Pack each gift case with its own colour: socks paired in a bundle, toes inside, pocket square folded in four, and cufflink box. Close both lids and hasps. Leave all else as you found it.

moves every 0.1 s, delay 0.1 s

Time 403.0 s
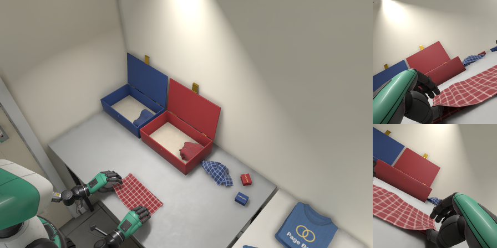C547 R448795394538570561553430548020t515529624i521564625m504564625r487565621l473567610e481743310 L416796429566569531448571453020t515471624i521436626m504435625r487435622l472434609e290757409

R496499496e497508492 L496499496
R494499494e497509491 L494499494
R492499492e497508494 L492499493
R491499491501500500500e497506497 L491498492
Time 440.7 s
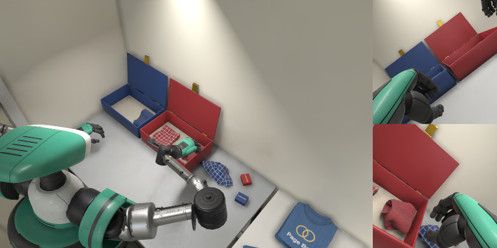C547 R500761452523594525564466569024t515527625i521566625m504567625r488567622l473569610e516701352 L386777486545585528433553448020t515471624i521436626m504435625r487435622l472434609e286698436

R505503486503500497500
R508507479504500496500
R510510476505500495500e502518471
R511512474506500494500e501521466
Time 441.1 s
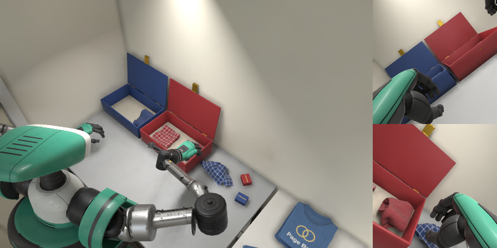C547 R502763448526592528563462568026t515526625i521567625m504568625r488568622l473570610e516703347 L386777486545585528433553448020t515471624i521436626m504435625r487435622l472434609e286698436

R512515474507500494500e498523466
R513517476508500493500e497520467
R515520479508500493500e495518473
R515523482508500493500e496513480
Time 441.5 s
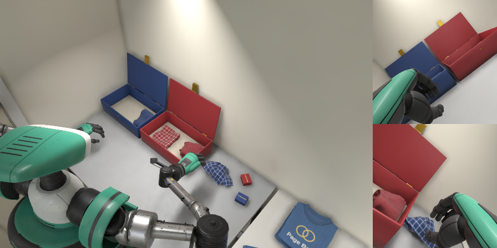C547 R507768438534587536559450564026t515526625i521567625m504568625r488568622l473570610e516712334 L386777486545585528433553448020t515471624i521436626m504435625r487435622l472434609e286698436

R516526485508500493500e497510488
R515529487508500493500e498511495
R514530489508500493500e499512502
R512529492507500493500
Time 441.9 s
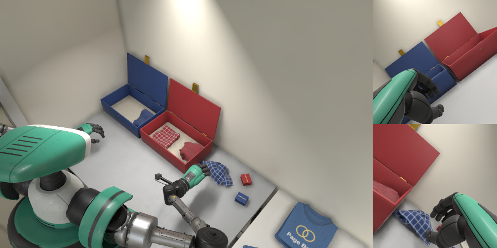C547 R513778432542578546553438558026t515526625i521567625m504568625r488568622l473570610e515717328 L386776486545585528433553448020t515471624i521436626m504435625r487435622l472434609e286698436

R510527495507500494500
R508523497506500495500
R507518499504500496500e500512509
R504510500502500498500
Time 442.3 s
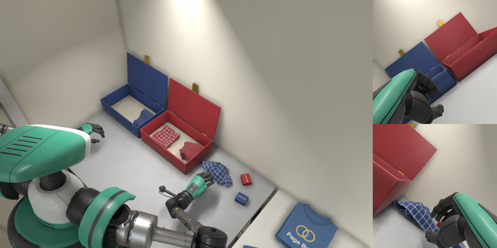C547 R518789430549570553547428551026t515526625i521567625m504568625r488568622l473570610e515721332 L386777486545585528433553448020t515471624i521436626m504435625r487435622l472434609e286698436

hold
R500499500
hold
R500500500
hold
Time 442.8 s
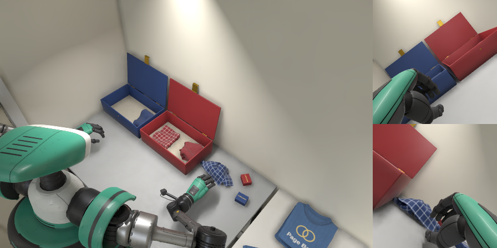C547 R519791430550568554546427550026t515526625i521567625m504568625r488568622l473570610e515723333 L386776486545585528433553448020t515471624i521436626m504435625r487435622l472434609e286698436

Re498505495
Re496510491
Re496509489
Re496508491
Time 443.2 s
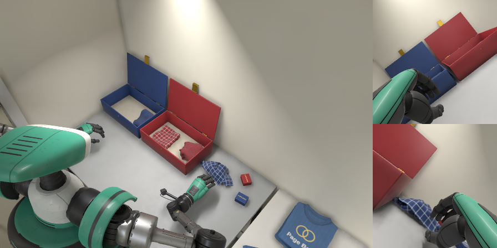C547 R519791430550568554546427550026t515526625i521567625m504568625r488568622l473570610e514725331 L386777486545585528433553448020t515471624i521436626m504435625r487435622l472434609e286698436

Re496508492
Re496508492
Re496508492
Re496508492
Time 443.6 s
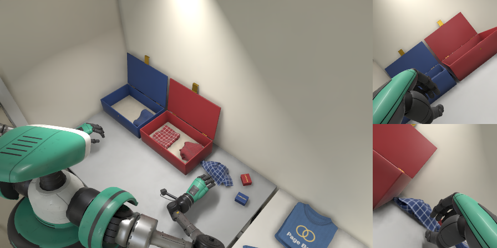C547 R519791430550568554546427550026t515526625i521567625m504568625r488568622l473570610e513728328 L386777486545585528433553448020t515471624i521436626m504435625r487435622l472434609e286698436

Re496508493
Re496508493
Re495508492
Re494510492
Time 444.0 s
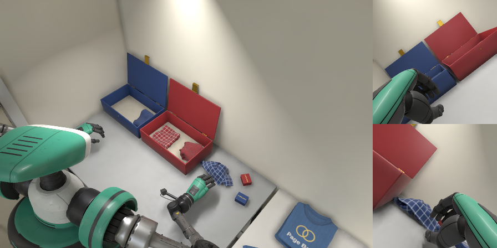C547 R519791430550568554546427550026t515526625i521567625m504568625r488568622l473570610e511731325 L386777486545585528433553448020t515471624i521436626m504435625r487435622l472434609e286698436

Re494509492
Re493511491
Re492512490
R499501500e491513490
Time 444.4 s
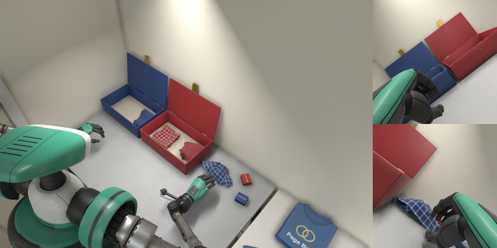C547 R519791430550568554546427550026t515526625i521567625m504568625r488568622l473570610e509735321 L386777486545585528433553448020t515471624i521436626m504435625r487435622l472434609e286698436

Re489514490
Re487516488
R500499500e485519487
Re482521486
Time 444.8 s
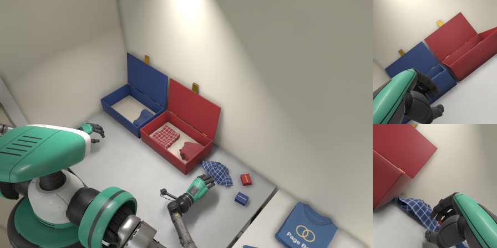C547 R519792430550568554546427551026t515526625i521567625m504568625r488568622l473570610e504741317 L386776486545585528433553448020t515471624i521436626m504435625r487435622l472434609e286698436

Re478523486
Re474526486
R499500500e470528487
R499500500501500500500e466529488
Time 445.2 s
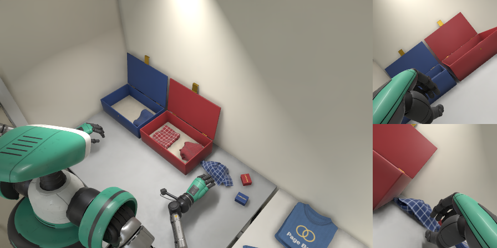C547 R519791430550568553546427551026t515526625i521567625m504568625r488568622l473570610e496750311 L386777486545585528433553448020t515471624i521436626m504435625r487435622l472434609e286698436

R501499500t500505500i500496500m500496500r500495500l500496500e470523491
R504500497500498501500t500506499i500497500m500499500e485509492
R507498496499497501500t500502500i500499500m500499500r500499500l500498500
R509498494499496501500t500503499i500498500m500499500r500499500l500499500
